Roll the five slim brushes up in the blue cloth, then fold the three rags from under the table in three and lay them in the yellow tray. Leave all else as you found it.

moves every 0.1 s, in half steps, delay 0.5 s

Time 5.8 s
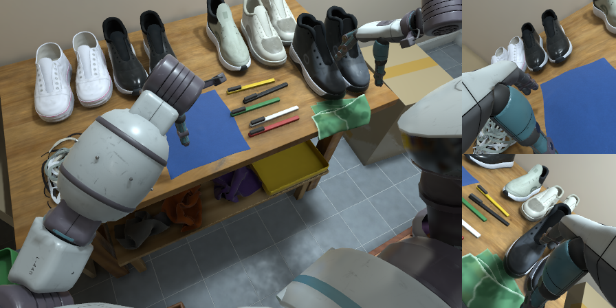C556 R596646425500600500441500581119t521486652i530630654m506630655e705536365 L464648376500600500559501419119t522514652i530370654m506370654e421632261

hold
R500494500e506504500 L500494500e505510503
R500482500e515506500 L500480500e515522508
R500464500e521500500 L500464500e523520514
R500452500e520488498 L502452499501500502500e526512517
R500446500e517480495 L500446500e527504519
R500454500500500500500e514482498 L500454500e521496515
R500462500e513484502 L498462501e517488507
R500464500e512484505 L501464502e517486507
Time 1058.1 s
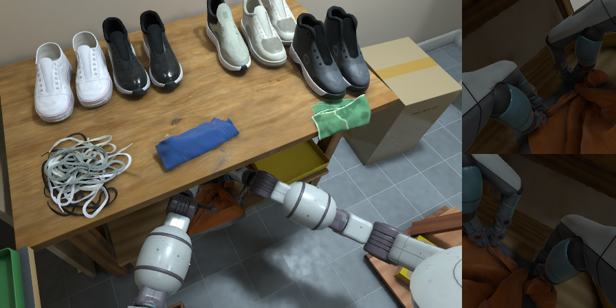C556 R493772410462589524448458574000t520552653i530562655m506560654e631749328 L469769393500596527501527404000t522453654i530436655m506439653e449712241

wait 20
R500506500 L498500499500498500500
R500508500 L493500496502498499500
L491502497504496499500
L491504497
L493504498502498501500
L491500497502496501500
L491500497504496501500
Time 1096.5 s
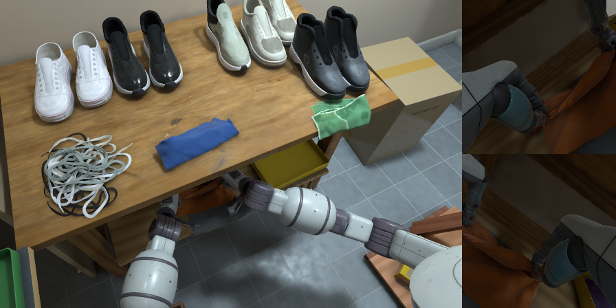C556 R496764402477591535451458576000t521546654i533562655m506559654e632746332 L449770385494591540514541410000t522453654i531436655m506439653e447712226

R508502500498500499500 L506500505
R510504499494500495500 L508500506498498501500
R512504498494500495500 L511500507
R514506498493500496500 L513502509
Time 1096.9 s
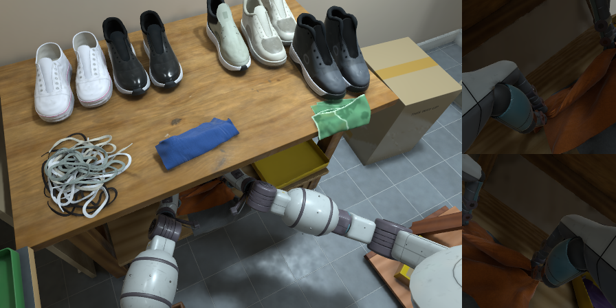C556 R498764402476590537451456575000t521546654i533562655m506559654e634747331 L449770385494591540514541410000t522453654i531436655m506439653e447712226

R514506498493500496500e509494510 L512502507498498501500
R514504498494500495500e508492512 L512502507
R514506498494500495500 L512500507498498499500
R514506498493500496500 L513500509
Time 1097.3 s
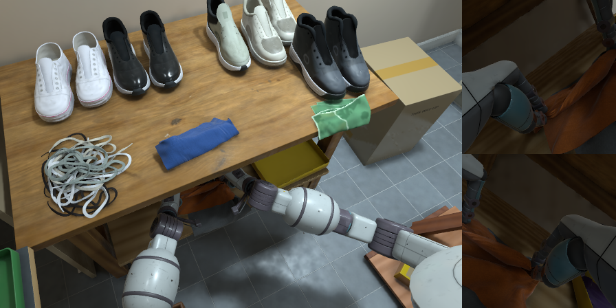C556 R499765402478591535451459577000t521546654i533562655m506559654e635747332 L451770386493592540514540410000t522453654i531436655m506439653e448713227

R515506500492500494500 L511500509
R513506500492500494500 L511502507498498501500
R512506498493500496500 L511500507
R510504499495500497500 L510500505
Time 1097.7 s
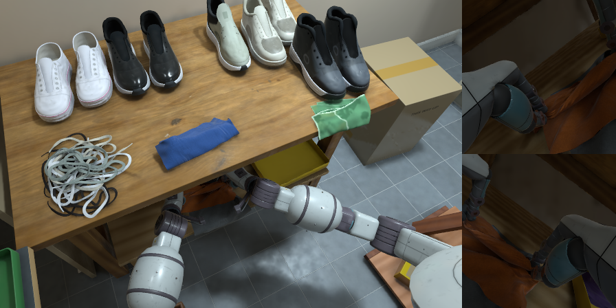C556 R502766401480593531450464578000t521546654i533562655m506559654e636746333 L453771387493592539515539409000t522453654i531436655m506439653e449715229

R508502500497500497500 L506500505
hold
R502502499
hold
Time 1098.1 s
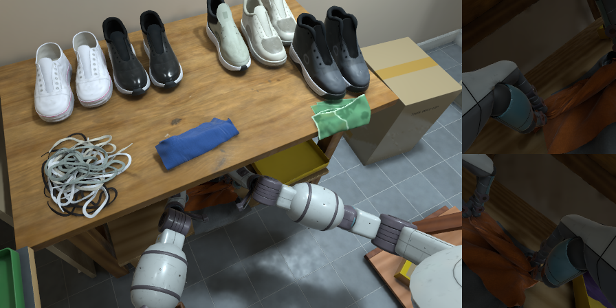C556 R506767401484596525448470580000t521546654i533562655m506559654e638745334 L456771389493593537516538409000t522453654i531436655m506439653e451717231

hold
hold
hold
Lt502476490i498518492m500504497
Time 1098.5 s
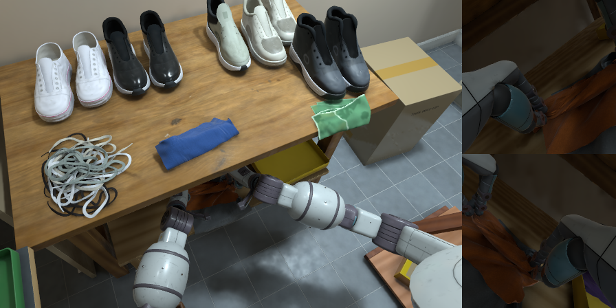C556 R507768401485596523448472581000t521546654i533562655m506559654e638745335 L457771389493593537517538409000t522453654i531436655m506439653e451717232

Lt501488495i499505497m500496499
Lt500503499i500492499m499487501
Lt501509500i501484501m500485501
Lt501511501i500487499m500487501
L502500499i500493500m500494501
Lt500502500i500500499
Lm500501500
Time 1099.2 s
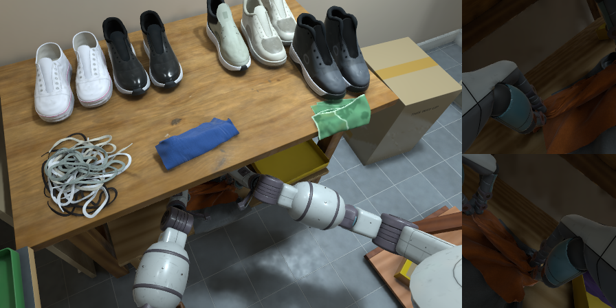C556 R507768400485596523448472581000t521546654i533562655m506559654e638745335 L457771389493593537516538409000t521452653i529434655m506436653e451717232

Lm500501500
L500498500
L500496500
L500494500
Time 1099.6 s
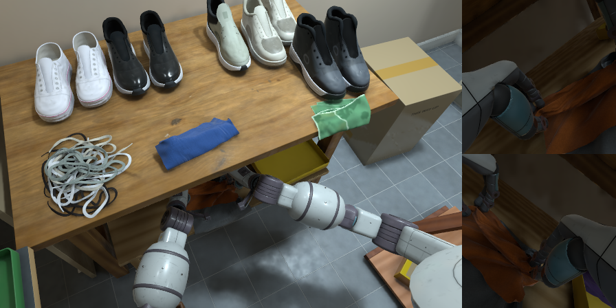C556 R507768400485596523448472581000t521546654i533562655m506559654e638745335 L457771389493593537516538409020t522462653i530421655m506422654e451717232

L500492500
L498488501
L498482501
L500474500
L501470502
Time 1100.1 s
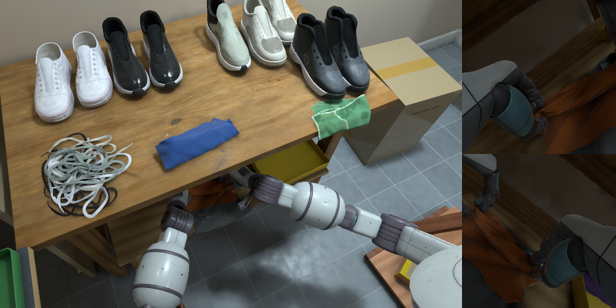C556 R507768400485596523448472581000t521546654i533562655m506559654e638745335 L457770389493593537516538409019t521462653i530422654m506423654e451717232

L499470504502498499500
R500500500 L498474509506500500500
L500480513509500502500e502502499
L498482515511500503500e506508500
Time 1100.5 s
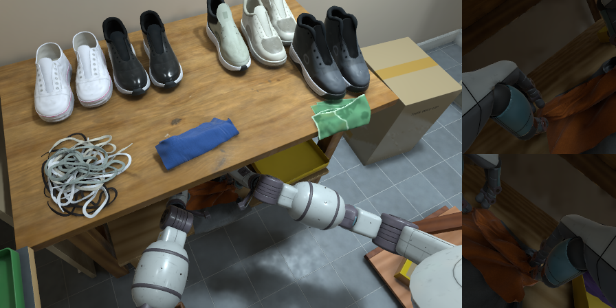C556 R507768400485596523448472581000t521546654i533562655m506559654e638745335 L457766389493593537516538409019t521462653i530422654m506423654e450716232

L499484517513500502500e511516501
L498488515513500502500e513518500
L500490513509500503500
L500494508507500502500
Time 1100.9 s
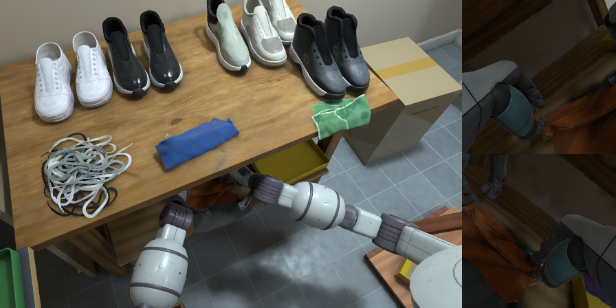C556 R507768400485596523448472581000t521546654i533562655m506559654e638745335 L457760391492591541517541411019t521462653i530422654m506423654e449715232

hold
hold
hold
hold
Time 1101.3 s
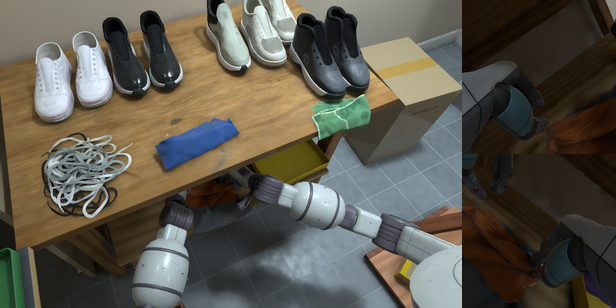C556 R507768400485596523448472581000t521546654i533562655m506559654e638745335 L457758394491587548516548414019t521462653i530422654m506423654e451717232

hold
hold
L500498500
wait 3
L499504502i500501500m500502500
L498510507t500497500i500504500m500505500
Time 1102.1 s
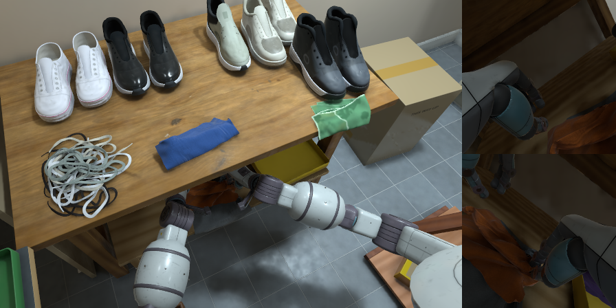C556 R507768400485596523448472581000t521546654i533562655m506559654e638745335 L457757395490586550516550415019t521462653i530422654m506423654e452719232

L496516514502500499500m500505500
L494518516504500501500t500497500i500504500m500505500
L494520516504500501500t500497500i500504500m500505500
L496522516504500501500t500497500i500505500m500505500
L494520516504500501500t500497500i500505500m500505500
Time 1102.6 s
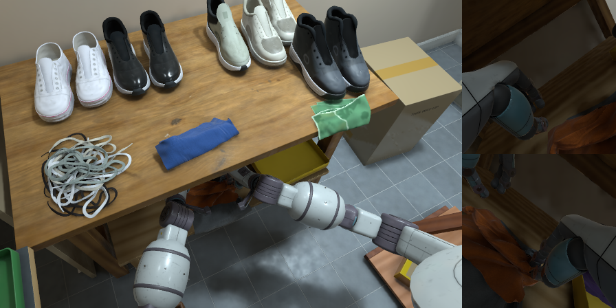C556 R507768400485596523448472581000t521546654i533562655m506559654e638745335 L457757395490586550516550415018t521462653i530422654m506423655e452719232

L494520516504500501500t500497501i500505500m500505500
L493520517t500497501i500505500
L494520516502500501500t500496500
L496516514504500501500t500494500
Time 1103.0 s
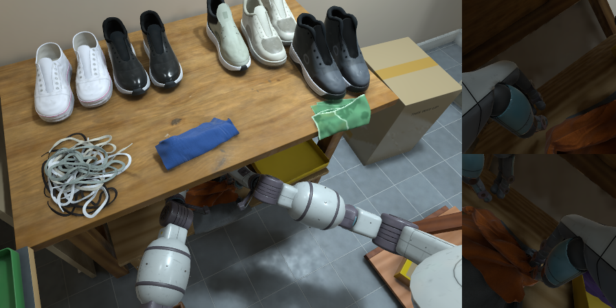C556 R507768400485596523448472581000t521546654i533562655m506559654e638745335 L455761399490585552516552416008t522458653i530428655m506430655e455722235

L497512509t500495498i500503499m500501499
L497514503t501488496i500508497m500503498
L499516502t501488496i500509497m500504498
L501522502t500495499i500505499m500501500
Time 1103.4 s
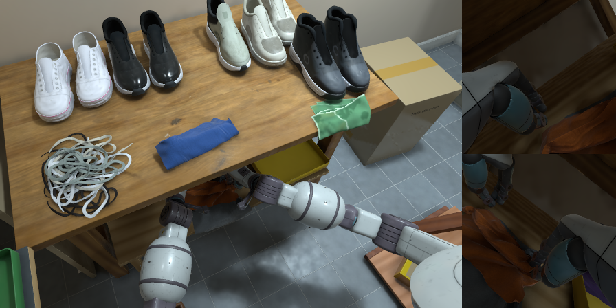C556 R507768400485596523448472581000t521546654i533562655m506559654e638745335 L454765402490584553515554417000t522455654i530433655m506435655e457724237

L499520502t500498500i500503499m500499501
L501514502
L500508500t501493498i499506498m500503500
L500506500t502484494i499512496m500506498
